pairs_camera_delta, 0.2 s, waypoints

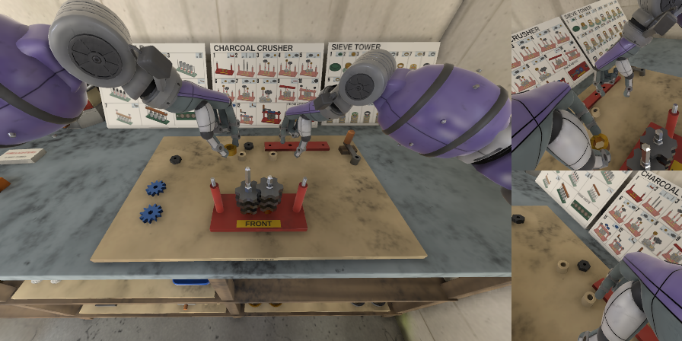R 91 -66 482, -15 76 64, -47 -62 63, 31, tips 15 15 124, 15 79 125, 6 43 74, -10 40 66. L -53 -49 363, 29 78 55, -50 61 -61, 11, tips 15 -29 124, 15 -65 125, 7 -45 63, -10 -42 56. Base. Head 0 45. Camera 407, 0 -71 -71

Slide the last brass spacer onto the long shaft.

R: position x=+18 y=-17 z=+40 rotation rx=+1.5 ry=+9.0 rz=+4.4 grip=+1 thumb thumb_x=+0 thumb_y=+0 thumb_z=+0 index index_x=+0 index_y=+0 index_z=+0 middle middle_x=+0 middle_y=+0 middle_z=+0 ring ring_x=+0 ring_y=+0 ring_z=+0 | L: position x=+25 y=+18 z=-31 rotation rx=+0.0 ry=-0.3 rz=-0.9 grip=-11 thumb thumb_x=+1 thumb_y=-11 thumb_z=-3 index index_x=+2 index_y=+11 index_z=-3 middle middle_x=+0 middle_y=+0 middle_z=+0 ring ring_x=+0 ring_y=+1 ring_z=+1 | base forward=+0 left=+0 turn_left=+0.0
